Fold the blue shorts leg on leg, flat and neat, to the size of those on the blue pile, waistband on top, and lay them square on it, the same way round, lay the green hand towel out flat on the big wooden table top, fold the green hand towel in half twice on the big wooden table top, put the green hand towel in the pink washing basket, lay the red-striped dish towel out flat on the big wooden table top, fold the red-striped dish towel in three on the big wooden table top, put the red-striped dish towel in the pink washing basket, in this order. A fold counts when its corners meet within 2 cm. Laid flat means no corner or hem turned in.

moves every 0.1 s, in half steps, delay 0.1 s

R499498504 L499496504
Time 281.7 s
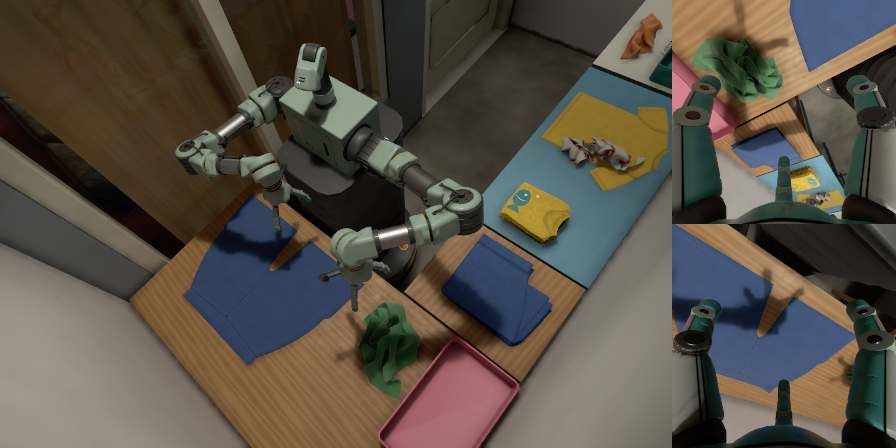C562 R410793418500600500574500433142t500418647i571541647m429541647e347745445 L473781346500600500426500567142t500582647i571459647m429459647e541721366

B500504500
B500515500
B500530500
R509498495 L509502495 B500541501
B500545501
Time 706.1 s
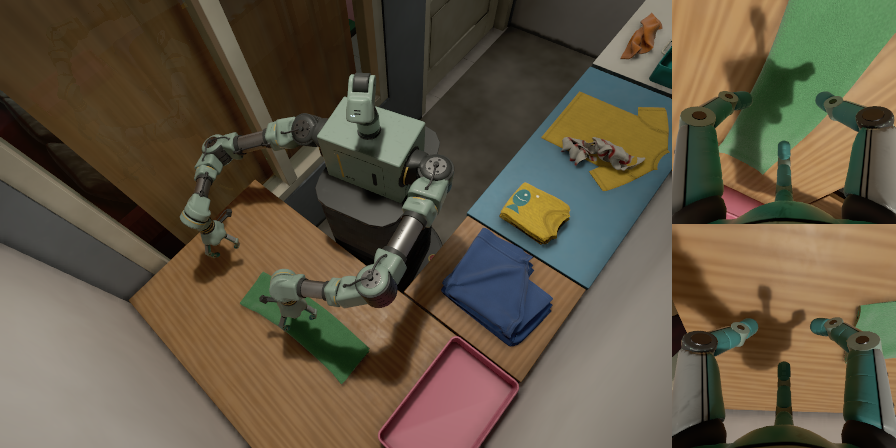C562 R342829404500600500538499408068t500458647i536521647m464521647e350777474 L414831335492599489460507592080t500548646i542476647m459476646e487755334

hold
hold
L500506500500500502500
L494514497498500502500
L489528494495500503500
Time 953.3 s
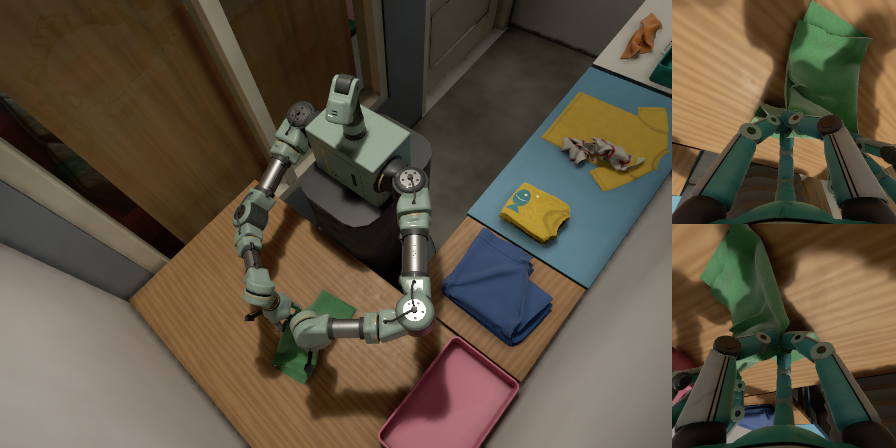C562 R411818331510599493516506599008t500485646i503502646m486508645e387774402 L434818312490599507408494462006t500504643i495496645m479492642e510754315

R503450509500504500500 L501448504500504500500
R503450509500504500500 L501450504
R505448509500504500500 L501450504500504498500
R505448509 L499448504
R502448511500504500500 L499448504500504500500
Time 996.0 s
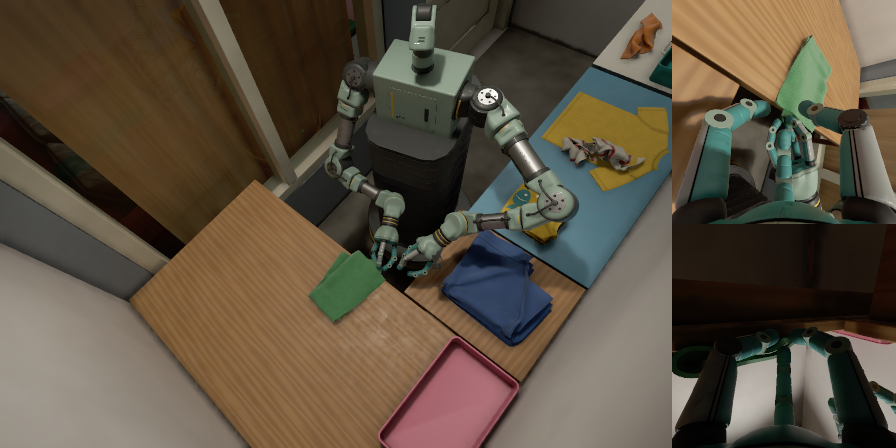C562 R484856385472529408579452461014t500485646i514508647m487507647e449834487 L506833374425557466448418476038t500527647i523487646m477487646e612766389

Rt500504500i496498500m505497500
Rt500505500i495497500m505497500
Rt500505500i495497500m506496500
Rt500506499i494496499m507496498
Rt500502499i493496499m508495498
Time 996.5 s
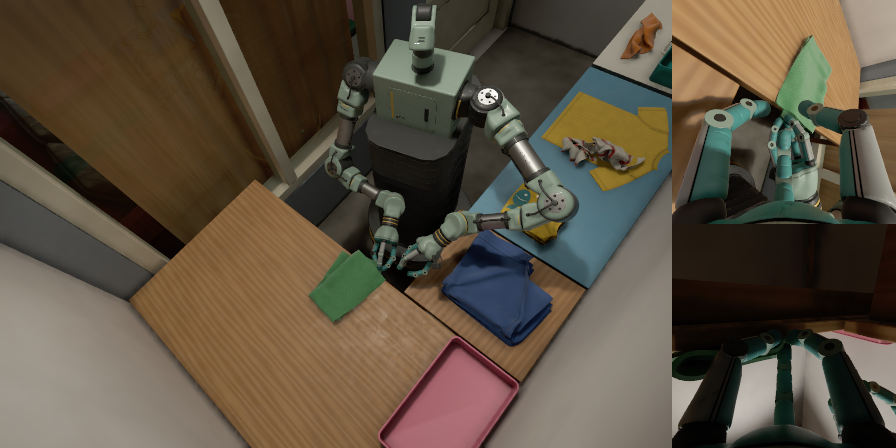C562 R484856385472529409579452461007t500488648i510506648m491506649e449834487 L506833374425557466448418476038t500527647i523487646m477487646e612766389

Rt500509496i490494495m511493494
Rt500520489i477486484m523486483
Rt500529482i466480471m533480470
Rt500531479i464478466m535479466
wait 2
R499498504i465478467 L499498504504498501500
R501498506 L499500504508496503500
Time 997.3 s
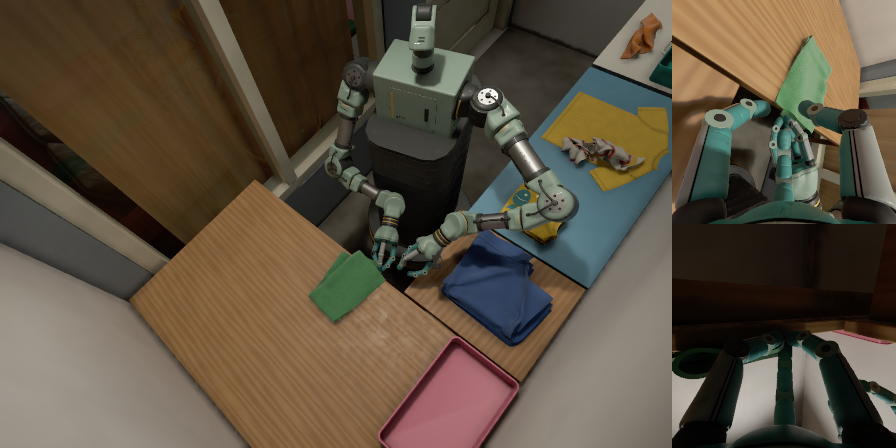C562 R484856385472529408579452461002t500490647i508506649m495505648e449834487 L506833374425557466448418476038t500527647i523487646m477487646e612766389

R502500511 L499502506513490506500
R504502515 L499504508517488509500
R505504517 L498506510521484510500
R503504519 L500508512524482512500
R501506518 L500508512526480513500
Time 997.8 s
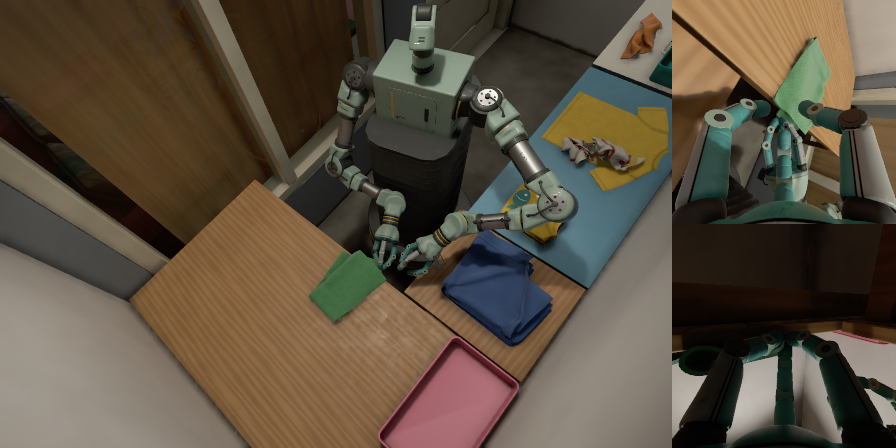C562 R485857388472529408579452461002t500490647i508506649m495505648e450835489 L506835376425557466457419460038t500527647i523487646m477487646e613770390

R499508516 L500510512526480515500
R498508514 L498510512526482515500
R494510513 L498510514528482515500
R492510513 L500510514528482513500
R492512513 L502510514528480513500
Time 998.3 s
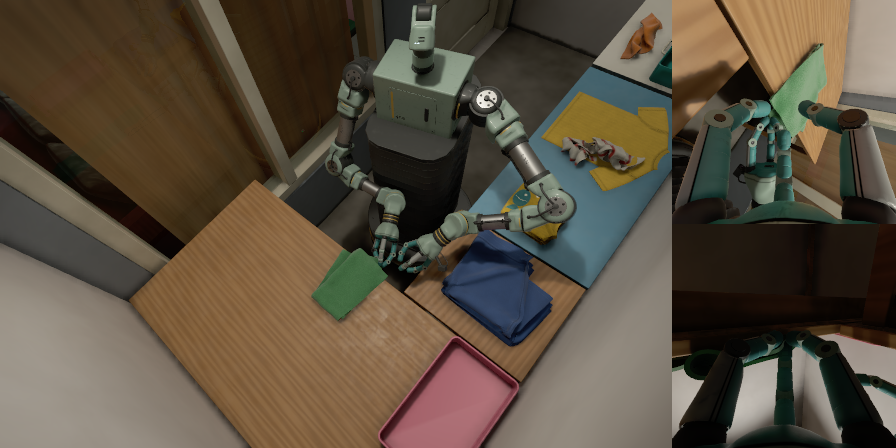C562 R484860390472529408579452461002t500490647i508506649m495505648e449836492 L506838378424556467472426438038t500527647i523487646m477487646e615776393

R492512511 L501512516528480513500
R492512511 L499512516528480515500
R490512511 L499512516526482515500
R490510509 L500512514526482515500
R489510506 L499512516528482513500
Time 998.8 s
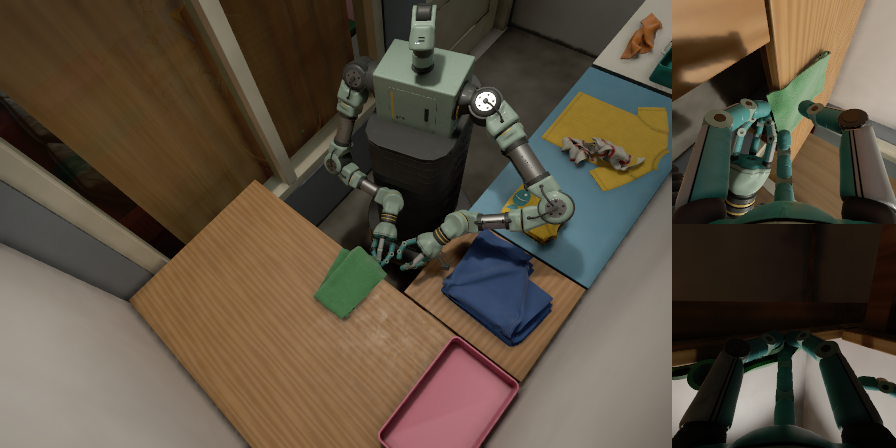C562 R482863392472529408579452461002t500490647i508506649m495505648e448836494 L506841381423555468490439421038t500527647i523487646m477487646e617782395

R487510504 L499512516528482513500
R488510502 L497512516526484513500
R488508500e491494492 L498510514522486512500
R492504501 L498508512517488509500
R492502501 L499504508513490506500
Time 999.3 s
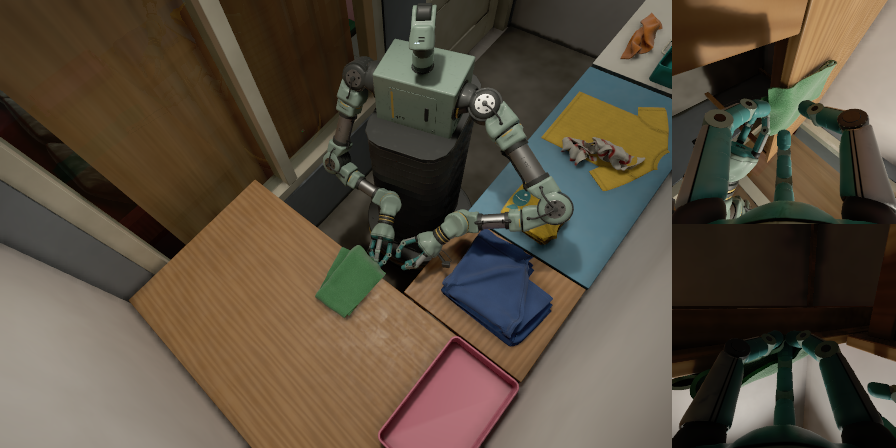C562 R480865392472529408579452461002t500490647i508506649m495505648e446835494 L506844383421553469505455411038t500527647i523487646m477487646e618788398

L499502506
hold
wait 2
R499492504 L497500504500500502500
R499486508 L497504506497498504500
R496476511 L493510507497496506500
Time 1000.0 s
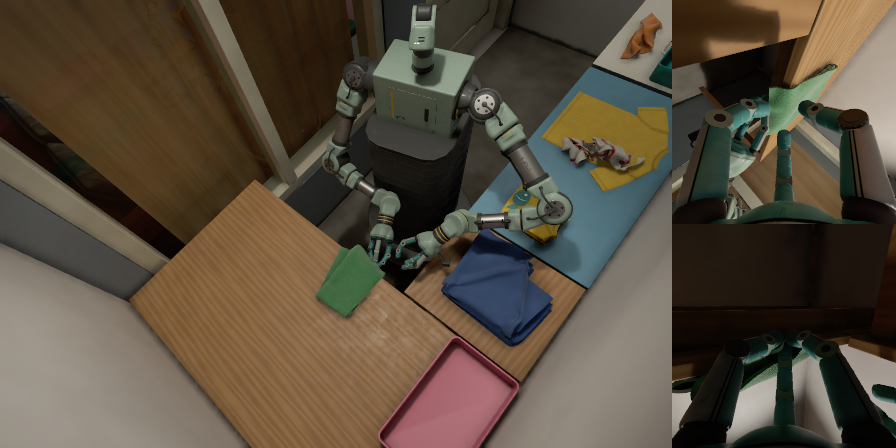C562 R480865392472529408579452461002t500490647i508506649m495505648e446835494 L506844384421553469508458410038t500527647i523487646m477487646e618790399

R496470513 L490514509495494507500
R493466515 L488518510495492507500
R491466515 L488518510494492509500
R490468512 L490516511496494510500
R488468510500502500500 L490516512496496510500
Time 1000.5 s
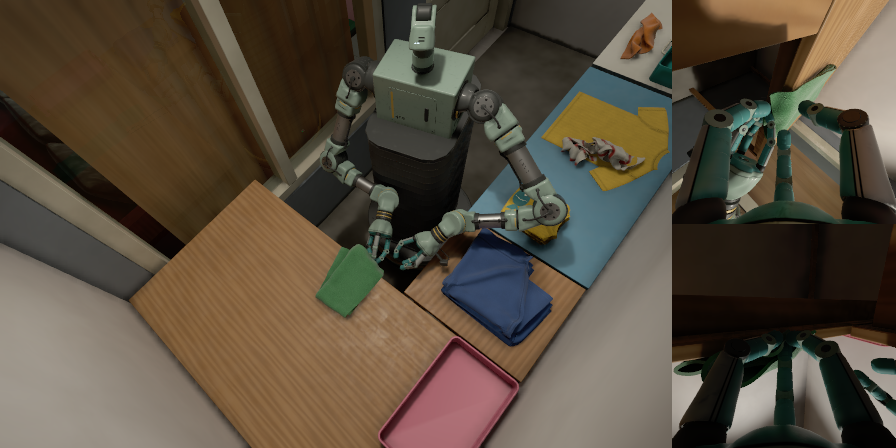C562 R478859395472529409579452461002t500490647i508506649m495505648e443835496 L504848385420547463514456412038t500527647i523487646m477487646e617798403

R486468510 L488516512497496508500
R487468508e482490499 L488516512495494507500
R487472506 L490514509
R487476504 L492510509497496506500
hold
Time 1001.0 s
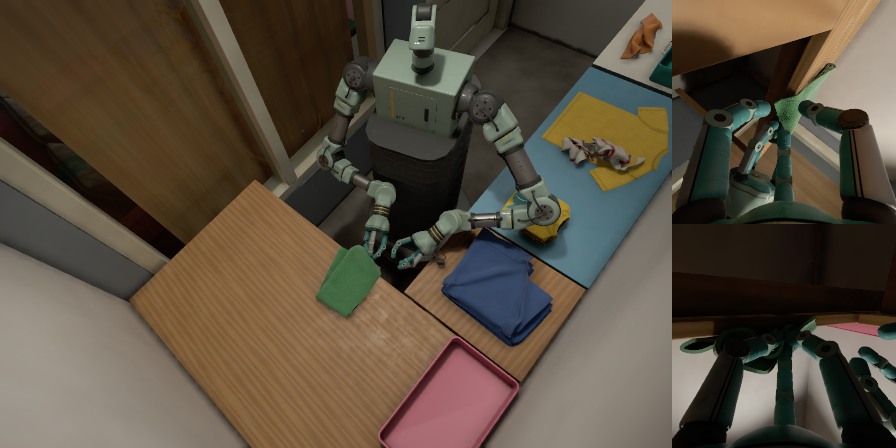C562 R476854396471529409578452460002t500490647i508506649m495505648e440834497 L502852387419542460519454413038t500527647i523487646m477487646e616805407

hold
hold
hold
R502506502
R504518503
R505526505
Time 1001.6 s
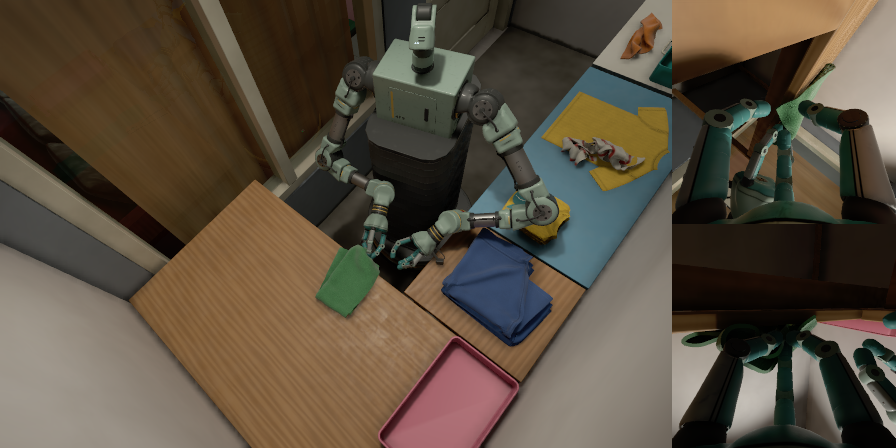C562 R475853396471529409578452460002t500490647i508507649m495505648e440833497 L501852387419541459521454414038t500527647i523487646m477487646e616806408

R505528505
R505528505
R504526503
R504518503
hold
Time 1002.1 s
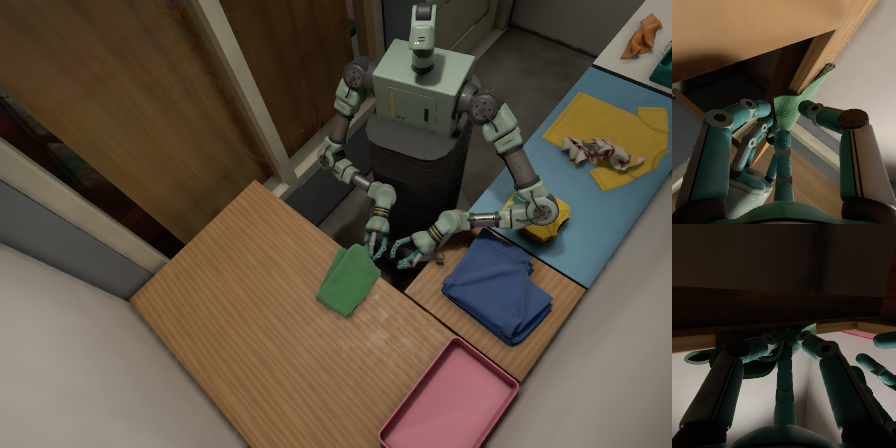C562 R476859397471529409578452460002t500490647i508506649m495505648e442835498 L501852387419541459521454414038t500527647i523487646m477487646e616806408

hold
hold
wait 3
R504496503 L500494498500506498500
R508494501 L501488492501510496500
R516490501 L505480485503516492500
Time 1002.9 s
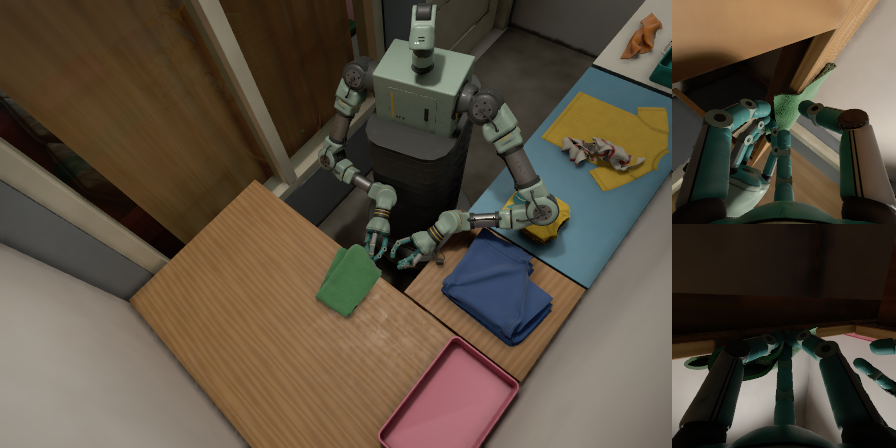C562 R477860397471529409578452460002t500490647i508506649m495505648e442835498 L501852387418542461518454413038t500527647i523487646m477487646e616805407

R520488501 L505476483504520490500
R522486502 L505476481504524489500
R520486501 L501480484504526489500
R518484499 L496482485504526489500
R516484499 L494484487502526490500
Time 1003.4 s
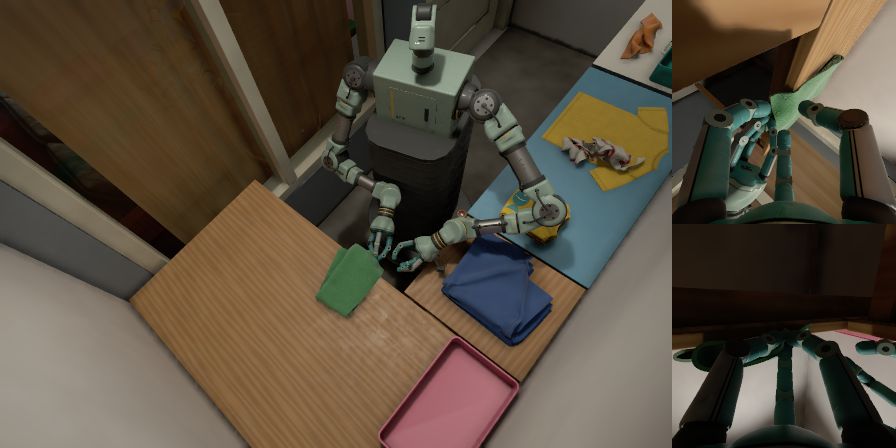C562 R481857396471529409578452460002t500490647i508506649m495505648e446836497 L502848383416549476500456410038t500527647i523487646m477487646e615790398

R514484498e504498487 L492488487502526490500
R512486500 L490490488502524490500
R508488499 L490492488502522490500
R504490501 L491494492501516492500
R502492500 L497496495501510494500
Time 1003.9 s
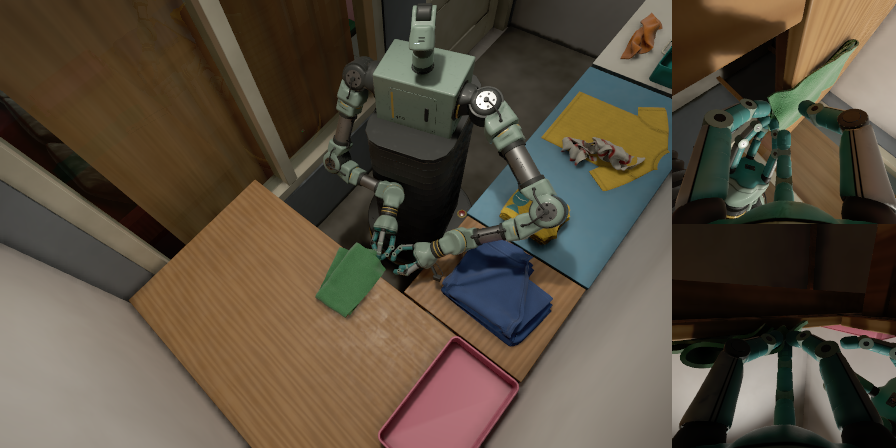C562 R484855396471529409578452460002t500490647i508507649m495505648e447836495 L500847380417555491481458411038t500527647i523487646m477487646e609777390

hold
L500496502
R500496502
hold
Lt500504500i505497500m496498500
L495496503t500513500i512493500m488493500
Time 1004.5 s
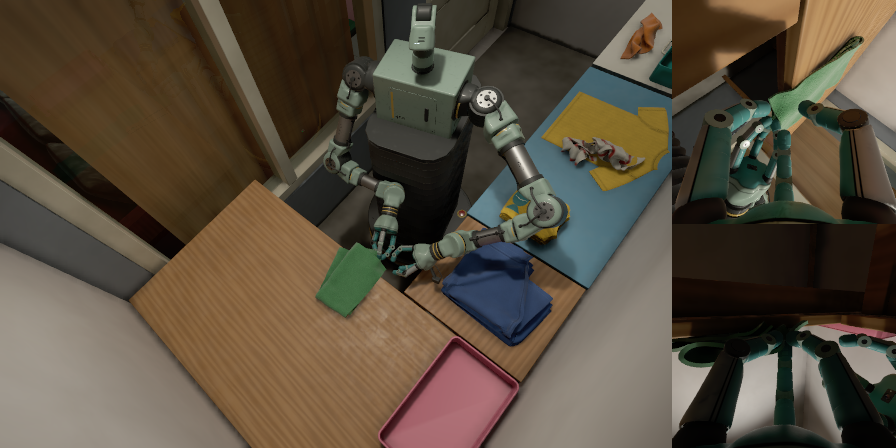C562 R484855396471529409578452460002t500490647i508507649m495505648e447836495 L500847380417556493479459411038t500527647i523487646m477487646e607775389

L493496503t500514500i513493500m487493500
L489498504502498500500
L487498504
L487498506504496501500
L485498506504498501500
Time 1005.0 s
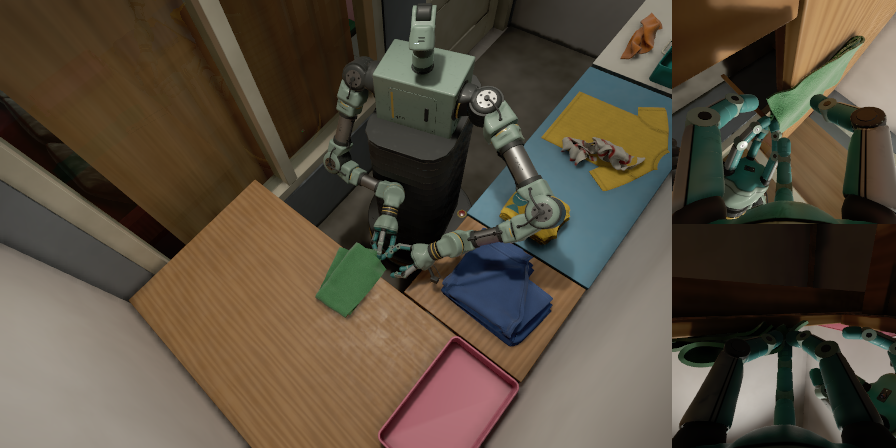C562 R484855396471529409578452460002t500490647i508507649m495505648e447836495 L498847380417556493480459411067t500542647i536479646m464479646e606776389

L485500508504498499500
L485500506504498499500
L487500506504496499500
L487500504504496501500
L485500506504496501500
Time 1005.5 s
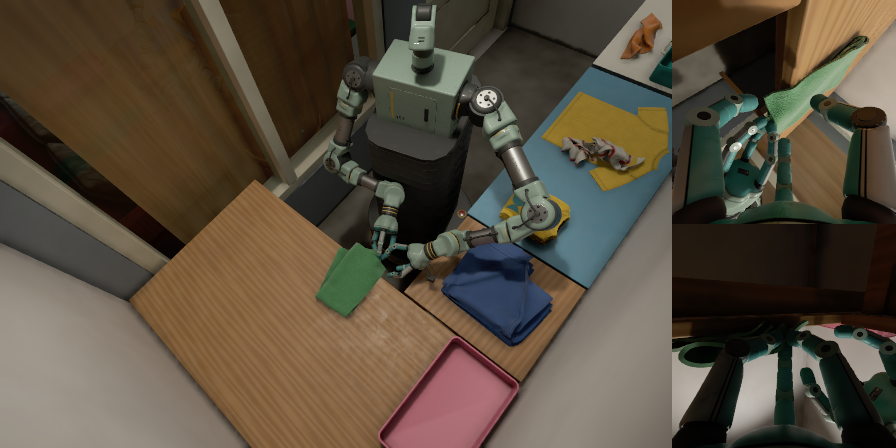C562 R484855396471529409578452460002t500490647i508507649m495505648e447836495 L495847381418556493482463409068t500542647i536479646m463479646e603777388

L485500506504498501500
L485502506504498499500
L487502504504496499500
L487502504504496499500
L487502504504496501500
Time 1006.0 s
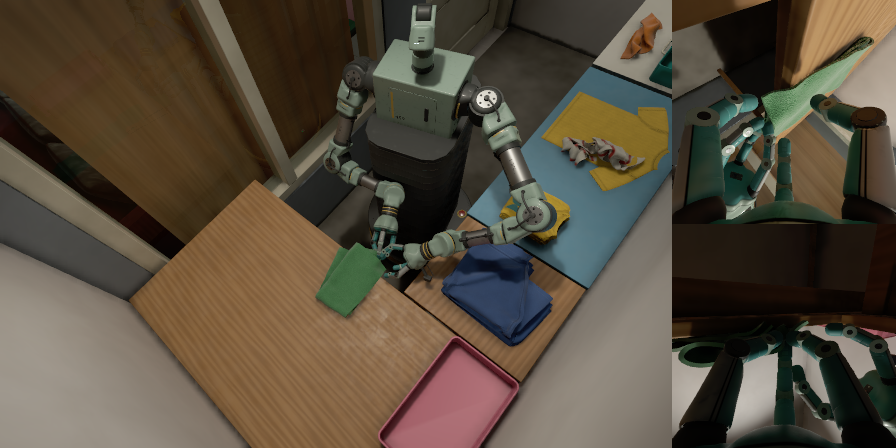C562 R484855396471529409578452460002t500490647i508507649m495505648e447836495 L492848382418557493484466407068t500542647i536479646m463479646e600778387

L485502504504498501500
L487502504504498501500
L486502502504496499500
L487504504504496499500
L485504504504496499500
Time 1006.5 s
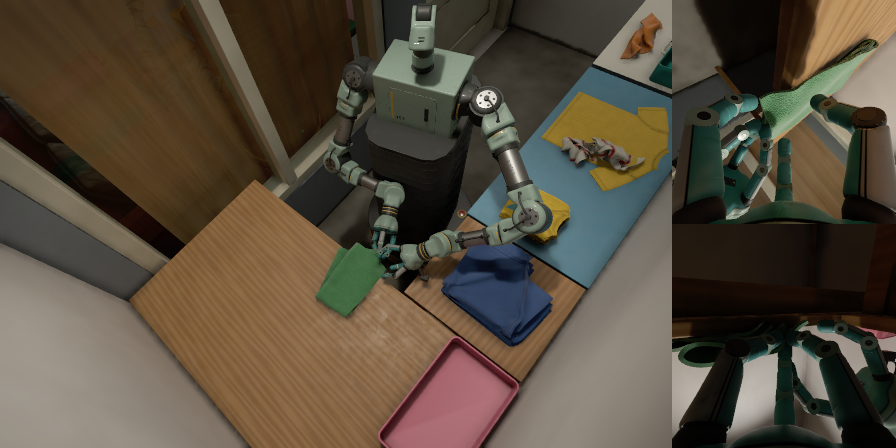C562 R484855396471529409578452460002t500490647i508507649m495505648e447836495 L489850382418557493487469406068t500542647i536479646m463479646e597779387

L487504504504498501500
L488504502504498501500
L489506502
L491508503
L491510503
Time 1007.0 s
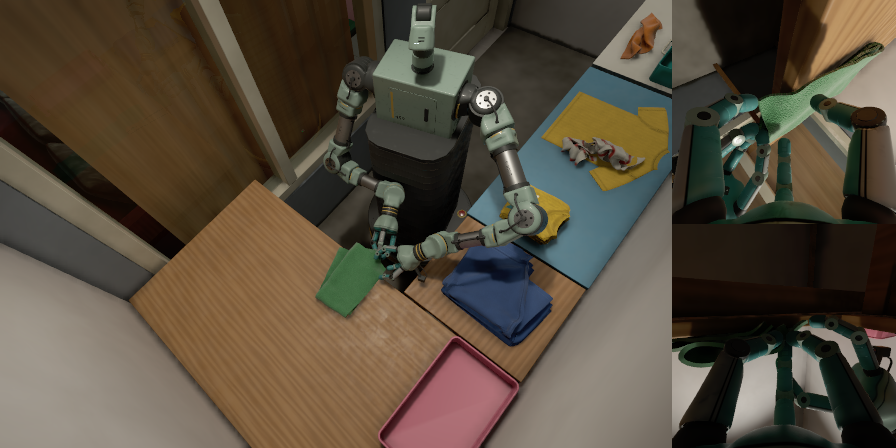C562 R484855396471529409578452460002t500490647i508507649m495505648e447836495 L487851382418557493488472405068t500542647i536479646m463479646e595781387

L491510503
L490508500
L490508500
L490504500
L488502502
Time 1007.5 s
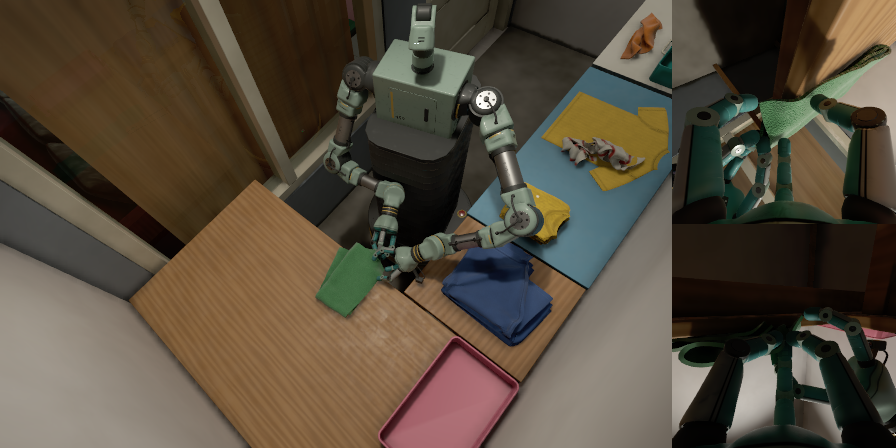C562 R484855396471529409578452460002t500490647i508507649m495505648e447836495 L485854382418557494488472405068t500542647i536479646m463479646e593783387

L486498500
L486498500
L486498498
L486498500
L488496500
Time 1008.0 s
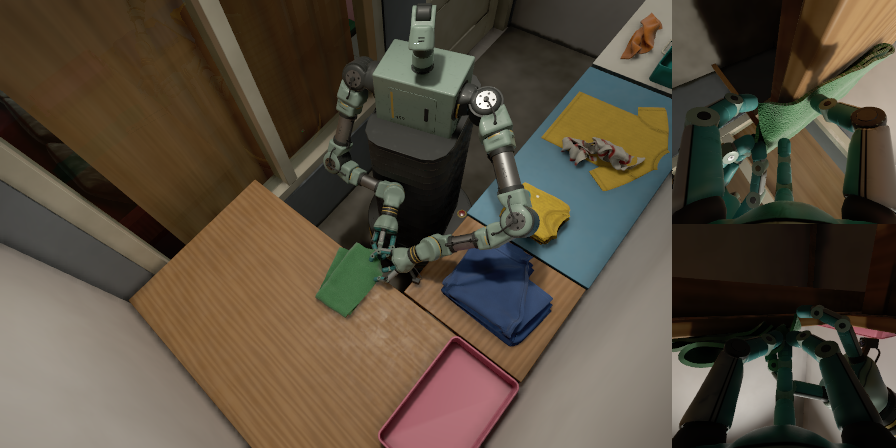C562 R484855396471529409578452460002t500490647i508507649m495505648e447836495 L482854381418557494488472405068t500542647i536479646m463479646e590783387

L489494502
L493492503
L495488505
L497486506
L497484504
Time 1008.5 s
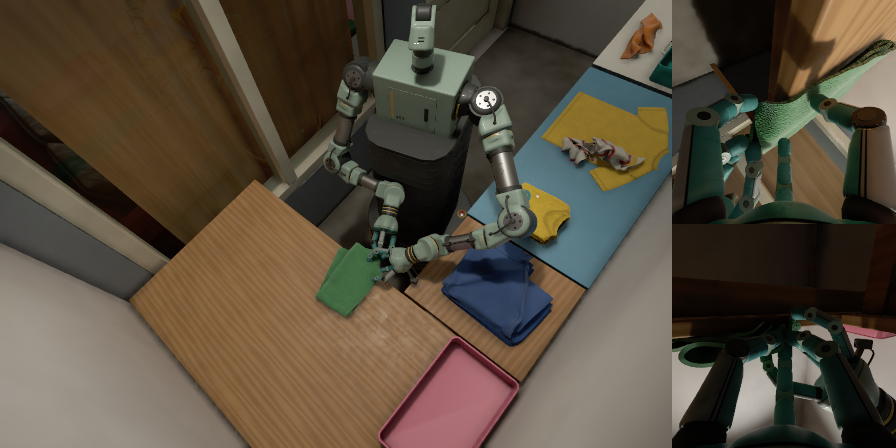C562 R484855396471529409578452460002t500490647i508507649m495505648e447836495 L480853381418557493488472405068t500542647i536479646m463479646e588783386

L497482504
L499482504
L499484504
hold
hold
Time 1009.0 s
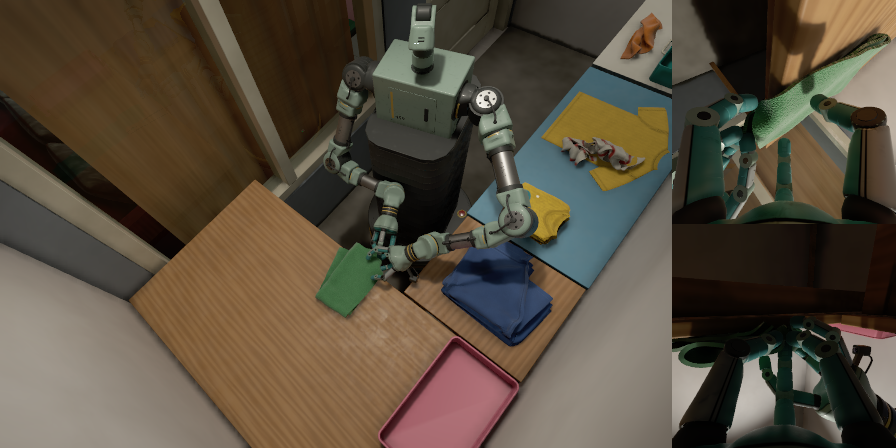C562 R484855396471529409578452460002t500490647i508507649m495505648e447836495 L480850381418557493488472405068t500542647i536479646m463479646e589780386

L500496502
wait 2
Lt500501500i501499500m499499500
L502498502t500509500i508495500m492495500
L506498501
L510498502
L512500502500498500500
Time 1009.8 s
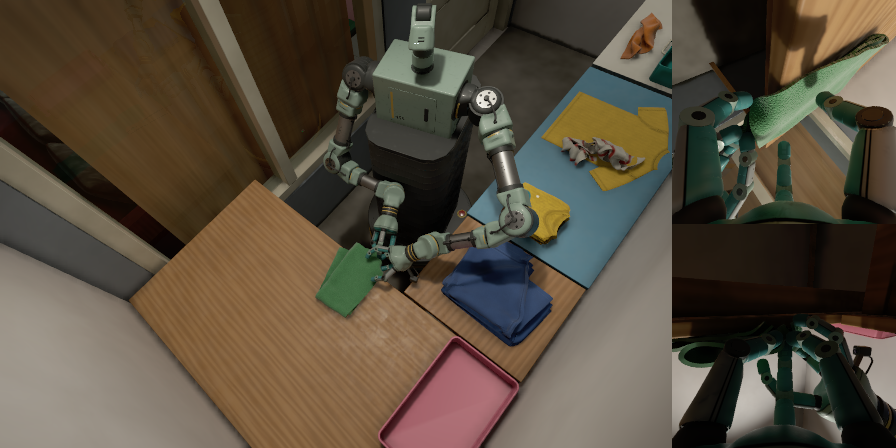C562 R484855396471529409578452460002t500490647i508507649m495505648e447836495 L481850381418557493488472405084t500550647i543475646m457475646e589780386

L511502504
L512502502
L512502502
L514504502
L511506504
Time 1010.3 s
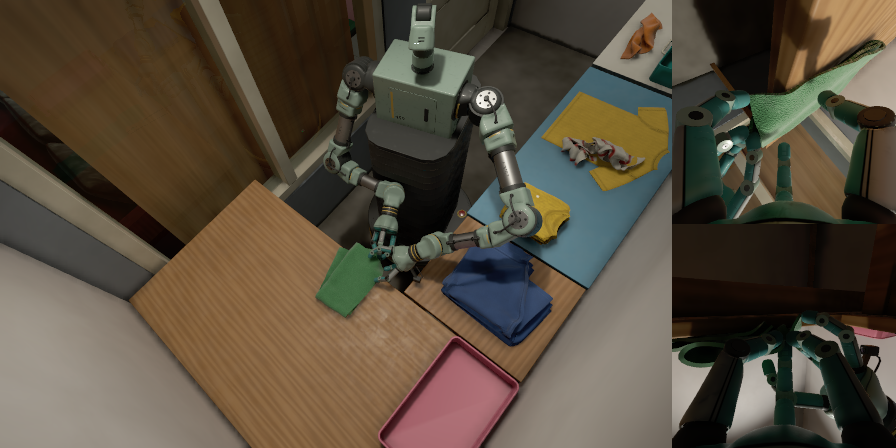C562 R484855396471529409578452460002t500490647i508507649m495505648e447836495 L484851381418557493489472405086t500551647i544475646m456475646e592781386

L511508504
L510508504
L508508503
L507508505
L505508505
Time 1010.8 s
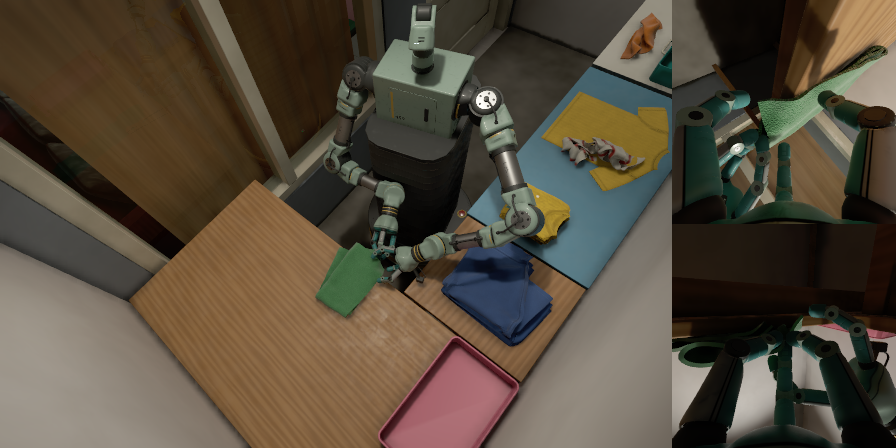C562 R484855396471529409578452460002t500490647i508507649m495505648e447836495 L486853381418557493489472405086t500551647i544475646m456475646e594783387

L505508505
L504504503
hold
hold
hold
Lt500505500i504498500m496498500
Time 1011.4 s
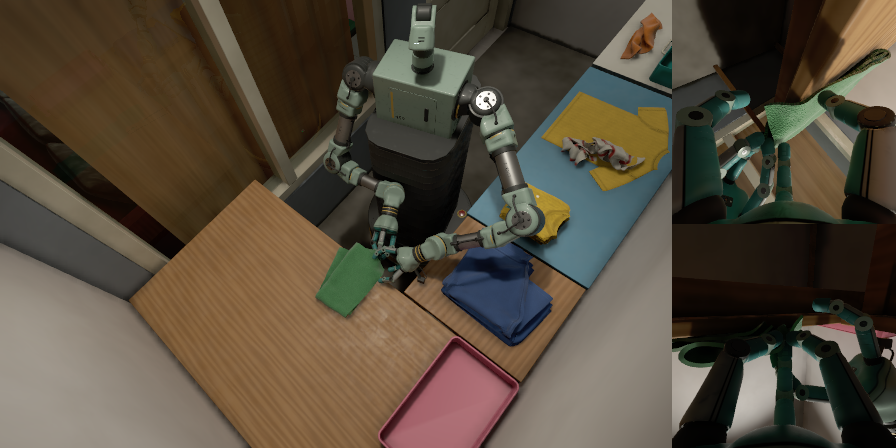C562 R484855396471529409578452460002t500490647i508507649m495505648e447836495 L487855382418557493489472405086t500551647i544475646m456475646e595784388

L497498504t500509500i508495500m492495500
L496498501
L494496501t500505500i505497500
L492496501
L490496500
L488496500
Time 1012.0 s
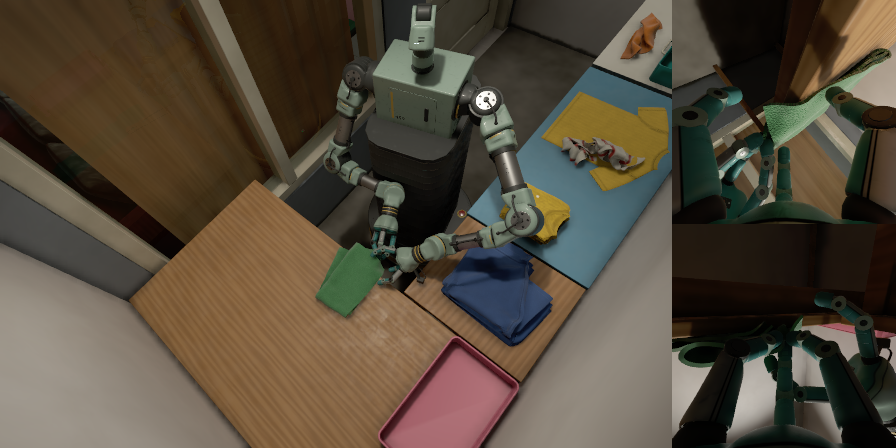C562 R484855396471529409578452460002t500490647i508507649m495505648e447836495 L486855382418557493489472405104t500560647i552470646m448470646e593784388

L488496500
L488494500500500498500
L488494500
L486494500
L488496500
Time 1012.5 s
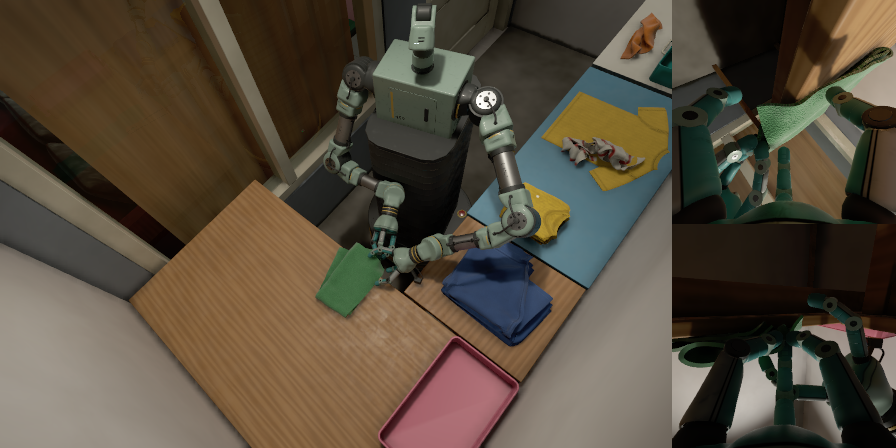C562 R484855396471529409578452460002t500490647i508507649m495505648e447836495 L483854381419558493489472405104t500560647i552470646m448470646e591783387

L488496500
L486496500
L486496502
L486496502
L486496502
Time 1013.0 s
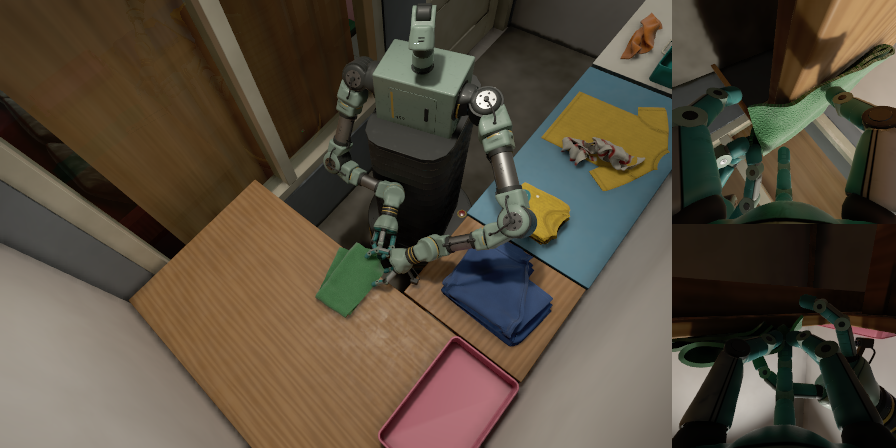C562 R484855396471529409578452460002t500490647i508507649m495505648e447836495 L480854380419558493488472405104t500560647i552470646m448470646e587782386

L486498502
L486498502
L486496502
L486496500
L486496500
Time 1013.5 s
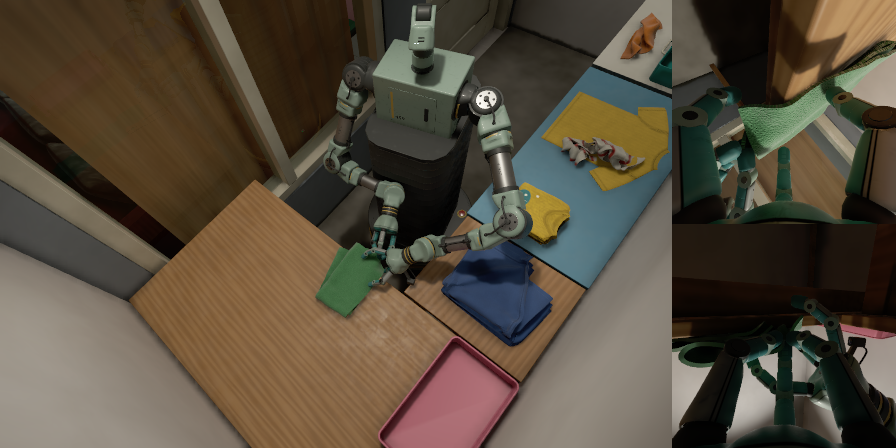C562 R484855396471529409578452460002t500490647i508507649m495505648e447836495 L477854380419558493488472405104t500560647i552470646m448470646e584782386

L486496502
L488496502
L489496502
L492496501
hold
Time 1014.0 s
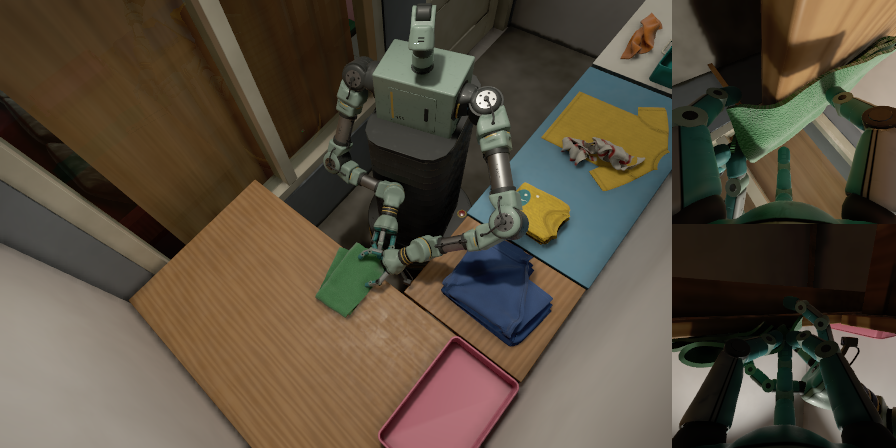C562 R484855396471529409578452460002t500490647i508507649m495505648e447836495 L474854380419558493488472405104t500560647i552470646m448470646e582782385

L498494502
L501490504
L503488505
L508488503
L510490502
